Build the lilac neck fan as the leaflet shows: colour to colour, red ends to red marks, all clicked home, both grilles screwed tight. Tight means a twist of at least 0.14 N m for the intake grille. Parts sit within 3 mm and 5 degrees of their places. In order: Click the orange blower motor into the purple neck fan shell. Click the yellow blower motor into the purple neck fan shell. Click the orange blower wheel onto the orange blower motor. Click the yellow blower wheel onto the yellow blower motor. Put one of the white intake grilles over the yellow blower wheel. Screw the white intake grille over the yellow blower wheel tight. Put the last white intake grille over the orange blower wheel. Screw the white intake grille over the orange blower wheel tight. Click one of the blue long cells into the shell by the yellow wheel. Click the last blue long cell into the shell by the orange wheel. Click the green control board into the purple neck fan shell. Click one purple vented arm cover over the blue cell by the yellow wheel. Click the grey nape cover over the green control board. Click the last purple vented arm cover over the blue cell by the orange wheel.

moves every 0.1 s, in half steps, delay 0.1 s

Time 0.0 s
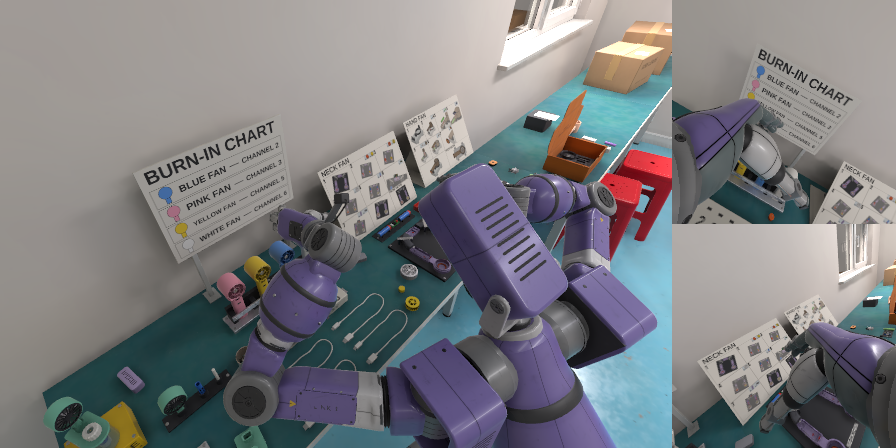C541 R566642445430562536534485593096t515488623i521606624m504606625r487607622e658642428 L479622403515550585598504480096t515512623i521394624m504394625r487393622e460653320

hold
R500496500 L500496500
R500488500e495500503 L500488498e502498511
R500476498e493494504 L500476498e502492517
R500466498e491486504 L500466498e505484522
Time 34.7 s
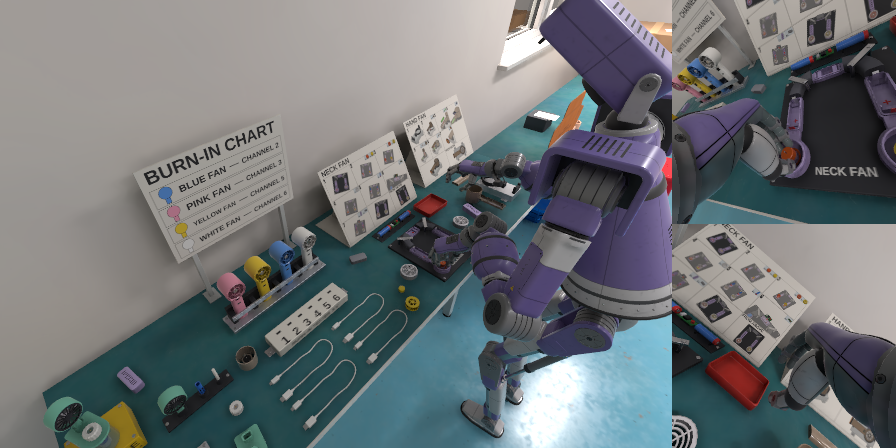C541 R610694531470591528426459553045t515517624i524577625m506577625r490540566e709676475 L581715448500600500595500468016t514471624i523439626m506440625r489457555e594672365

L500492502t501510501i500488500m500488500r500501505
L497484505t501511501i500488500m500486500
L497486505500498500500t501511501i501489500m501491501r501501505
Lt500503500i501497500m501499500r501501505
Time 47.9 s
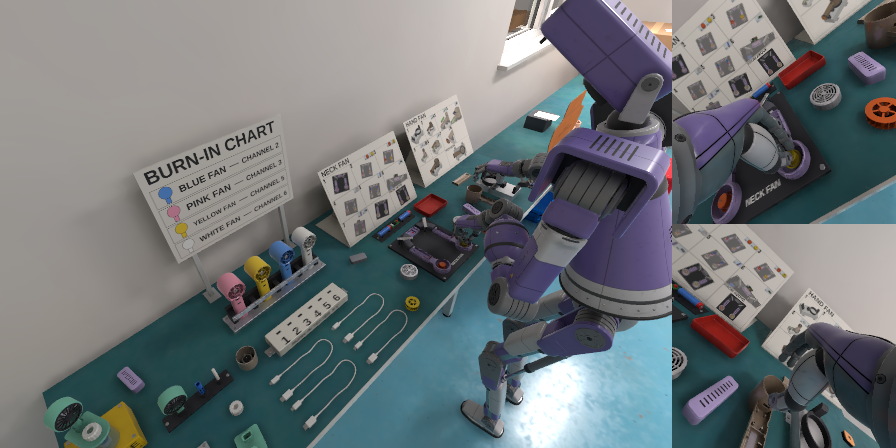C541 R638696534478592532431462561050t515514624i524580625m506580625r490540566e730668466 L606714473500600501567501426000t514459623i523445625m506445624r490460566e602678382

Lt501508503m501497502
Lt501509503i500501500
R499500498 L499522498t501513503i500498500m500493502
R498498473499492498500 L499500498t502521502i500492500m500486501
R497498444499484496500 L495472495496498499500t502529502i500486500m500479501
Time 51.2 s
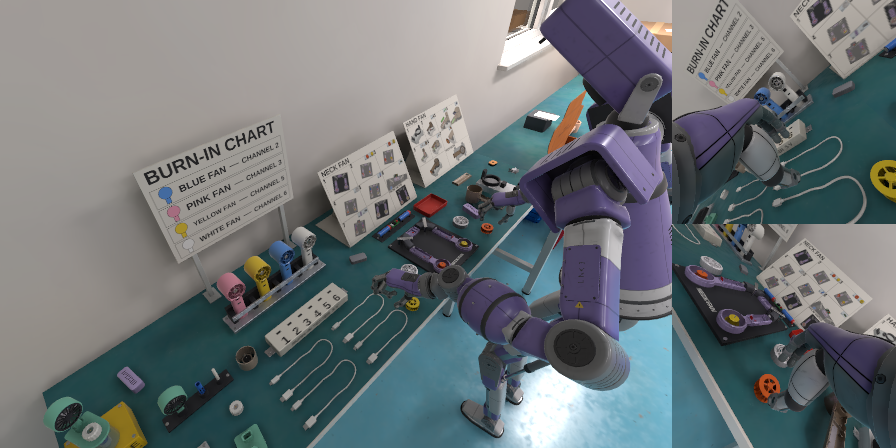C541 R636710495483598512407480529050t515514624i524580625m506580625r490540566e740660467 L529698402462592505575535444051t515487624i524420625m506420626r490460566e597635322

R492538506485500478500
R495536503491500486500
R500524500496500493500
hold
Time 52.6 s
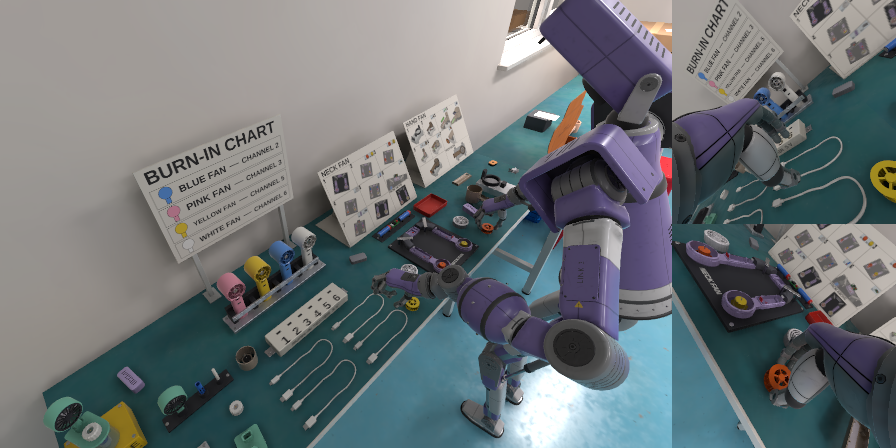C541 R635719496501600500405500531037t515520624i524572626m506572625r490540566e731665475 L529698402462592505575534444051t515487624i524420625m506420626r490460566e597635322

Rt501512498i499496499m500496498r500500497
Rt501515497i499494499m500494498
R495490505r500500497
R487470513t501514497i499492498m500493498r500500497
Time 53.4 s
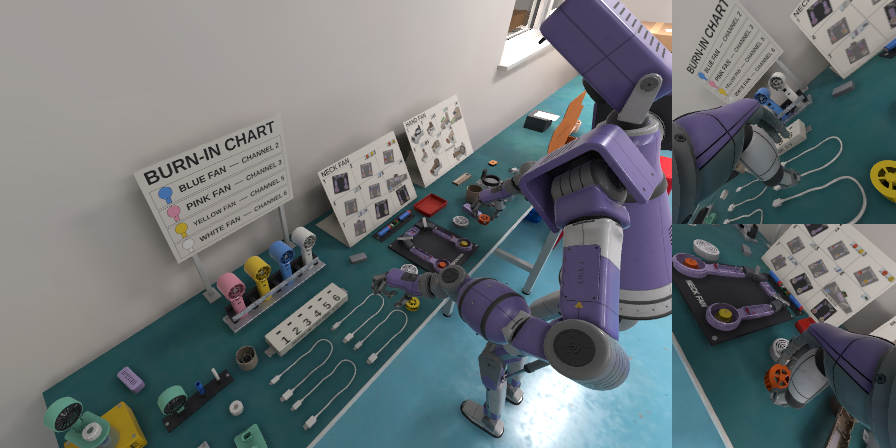C541 R631709502500600500405500531035t515522624i523571625m506572625r490540560e727666481 L529698402462592505575534444051t515487624i524420625m506420626r490460566e597635322

R468396540
R474392533
R478388522r500501498
R483390512
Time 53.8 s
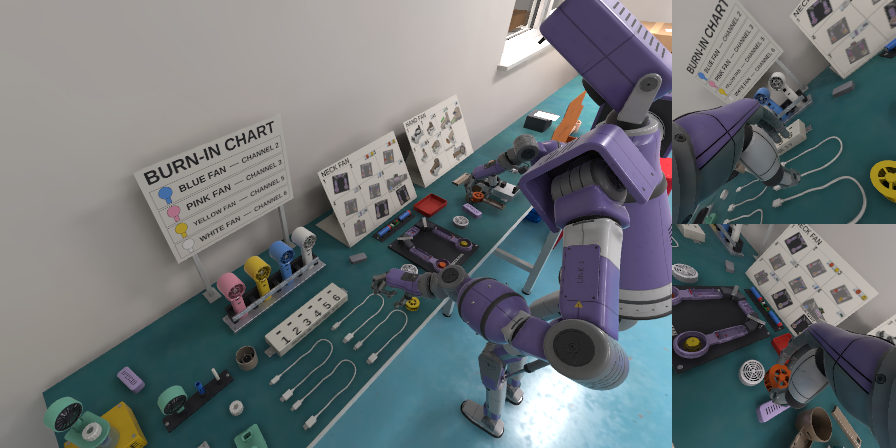C541 R624688510500600500405500531035t515522624i524571625m506572625r490541557e717665495 L529698402462592505575534444051t515487624i524420625m506420626r490460566e597635322

R472408489
R446438457
R426470429
R421490418
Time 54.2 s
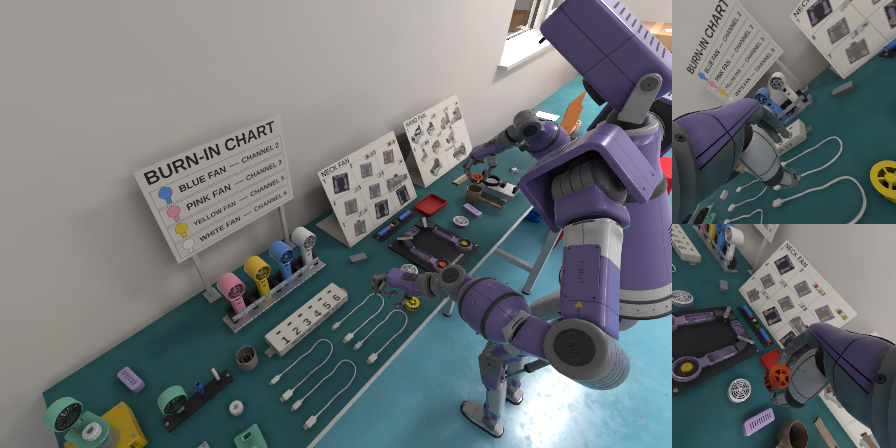C541 R617670508500600500405500531035t515522624i524571625m506572625r490542556e702664504 L529698402462592505575534444051t515487624i524420625m506420626r490460566e597635322

R422498412
R427500409
R434500406
R441500402
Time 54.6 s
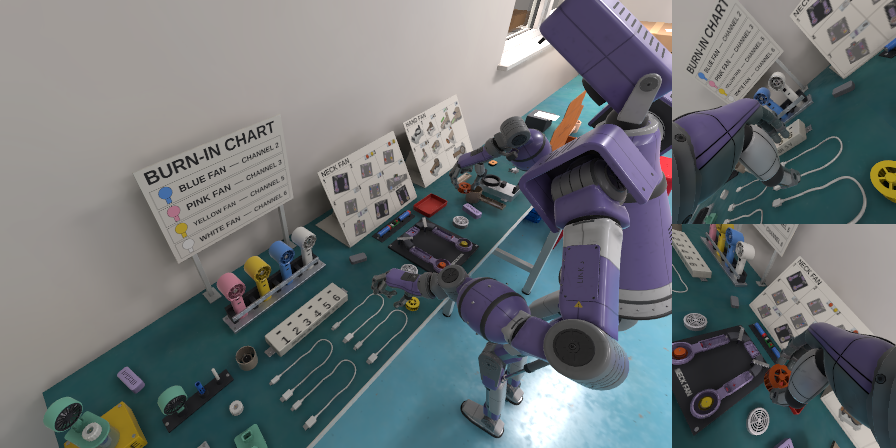C541 R601669491501600500405501531035t515522624i524571625m506572625r490542556e680667500 L529698402462592505575534444051t515487624i524420625m506420626r490460566e597635322

R446500397e422494472
R453498393e425476495
R461500394e425466505
R464500389e418462499
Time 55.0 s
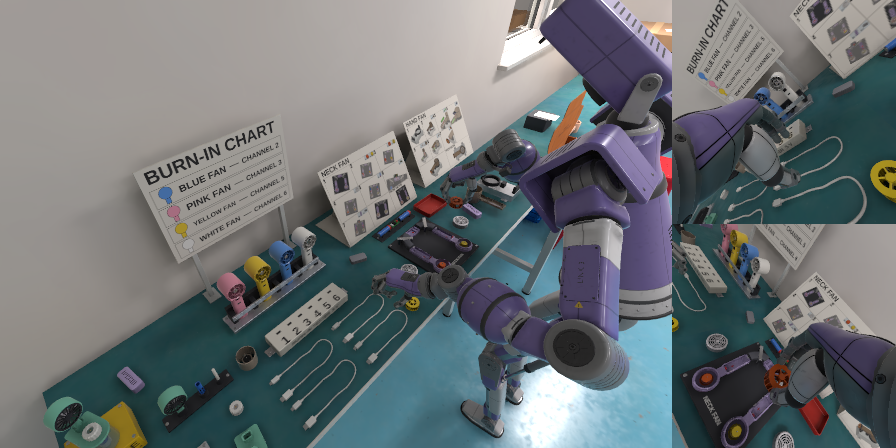C541 R590669471501600501405501531035t515522624i524571625m506572625r490542556e663666494 L529698402462592505575534444051t515487624i524420625m506420626r490460566e597635322

R466514402e429464496
R467538420e457484484 L500500498
R476570451e498510481
R491596477e533528489
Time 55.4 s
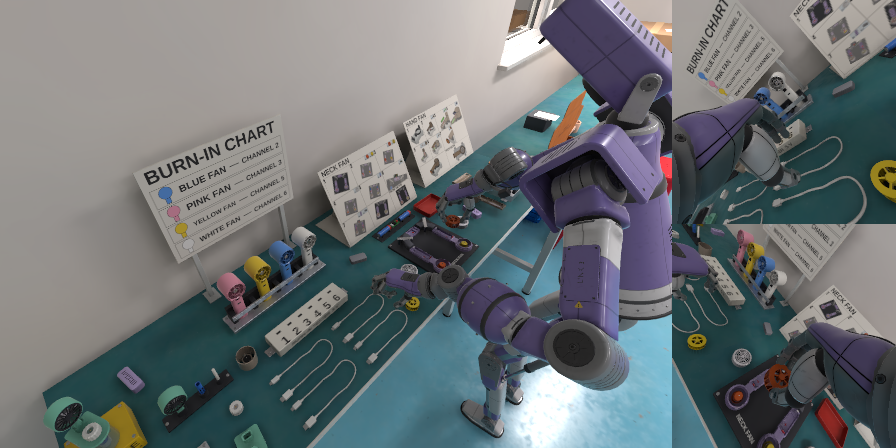C541 R583672451501600501405500531035t515522624i524571625m506572625r490542556e649660493 L529698402462592505575534444051t515487624i524420625m506420626r490460566e597635322

R501612496e553532500
R503616503e555530501
R503608503e548524499
R504598501e538520495
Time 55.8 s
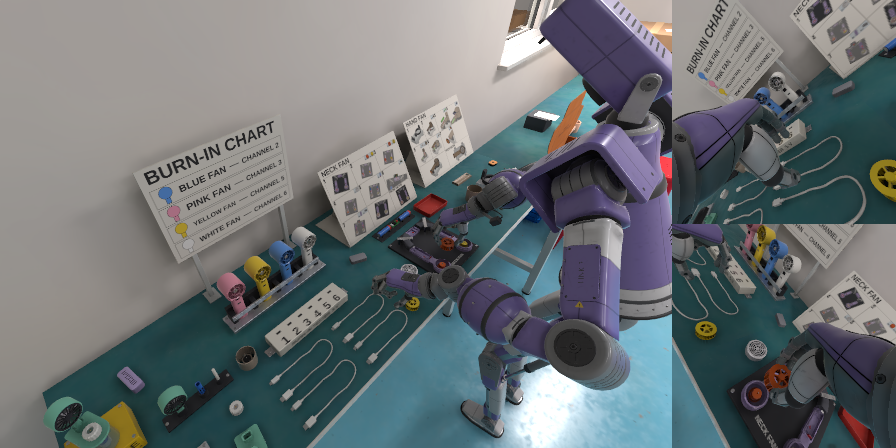C541 R581693448501600501405501531035t515522624i524571625m506572625r490542556e657665491 L529698402462592505575534444051t515487624i524420625m506420626r490460566e597635322

R502570500
R501536502t502514497r499501500
hold
hold
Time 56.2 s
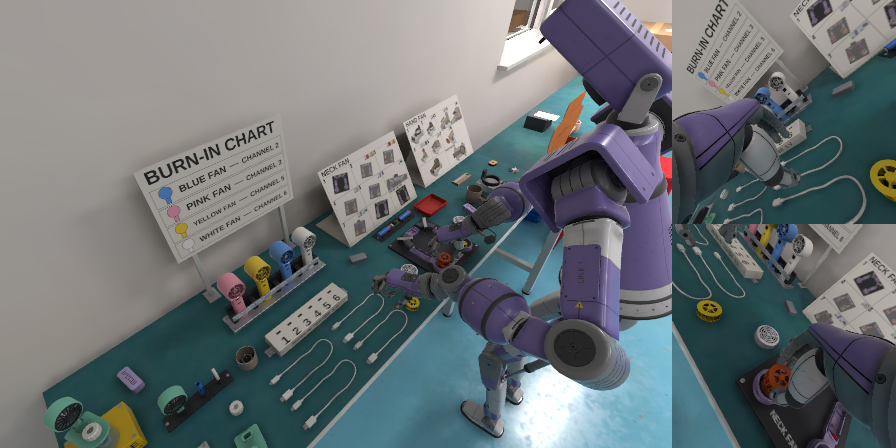C541 R582707448501600500405501531035t515522624i524571625m506572625r490542556e662668490 L529698402462592505575534444051t515487624i524420625m506420626r490460566e597635322

hold
hold
R500518502
R499534504500500502500
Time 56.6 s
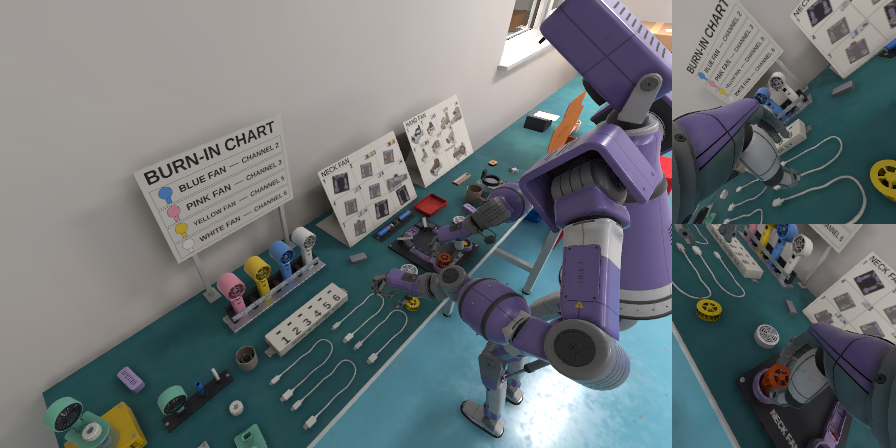C541 R582708448500600500405500531035t516522624i524571625m506572625r489543556e662668490 L529698402462592505575534444051t515487624i524420625m506420626r490460566e597635322

R499534504
R500522500
R500512500
hold
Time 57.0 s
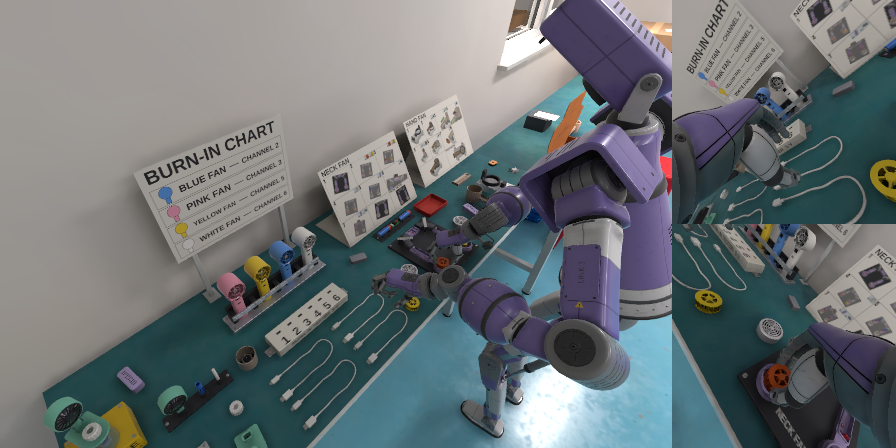C541 R582713449500600500405500531035t516522624i524571625m506572625r489543556e664669489 L529698402462592505575534444051t515487624i524420625m506420626r490460566e597635322

hold
Rt501510498i499494499m500495499
Rt500504500i500498500m500498500
Rt500499500i500501500m500501500
R500498500t500499500i500501500
R500486498t500499500i500502500m500502500
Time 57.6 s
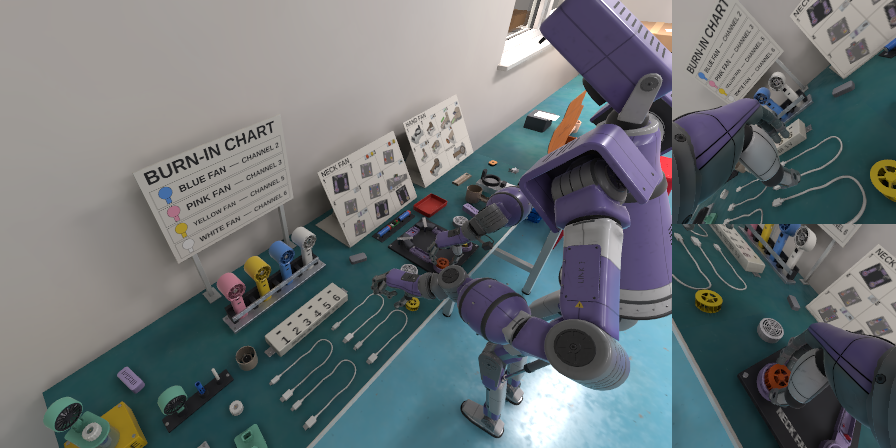C541 R582714449500600500405500531036t516520624i525572626m506572625r489543556e664669489 L529698402462592505575534444051t515487624i524420625m506420626r490460566e597635322

R501472496t500498500i500503500m500503500
R501476496t500495500i500506500m500505500r500499502
Rt499496500r500499505
Ri499503500r501497507
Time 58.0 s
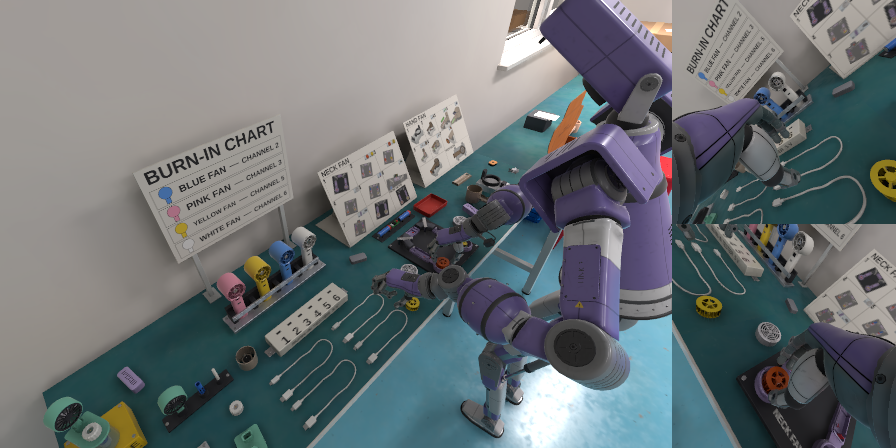C541 R582710448499600500405499531043t516518624i525575626m506576625r489543556e663669489 L529698402462592505575534444051t515487624i524420625m506420626r490460566e597635322

Rr501498507
Rt500504500i499496500m500497500r501499506
Rt500510500i500491500m500491500
Rt500512500i500488500m500488500r500500502
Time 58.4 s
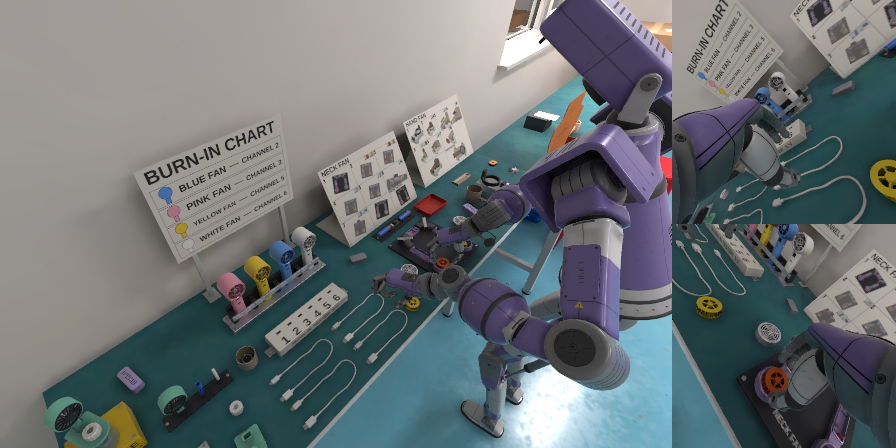C541 R582710448500600500405500531047t515516624i524578626m506578625r490540564e663669489 L529698402462592505575534444051t515487624i524420625m506420626r490460566e597635322

Rt500511500i500489500m500488500
Rt500504499i500497499m500498499
Rt501515496i499491498m500493498r500500497
Rt500502500i500498500m500498500r499500500
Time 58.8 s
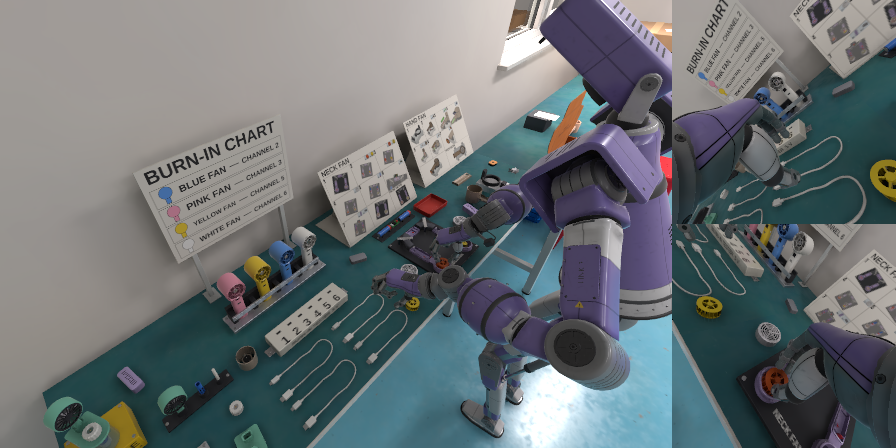C541 R582710448500600500405500531023t515528624i524566626m506565625r490540566e663669489 L529698402462592505575534444051t515487624i524420625m506420626r490460566e597635322

Rt500506498i499496499m500495499r500500499
Rt501516494i499491497m499491496r500501498
Rt500499500i501500500m499500500r500500501
Rt500505499i500497500m500497500r500500499
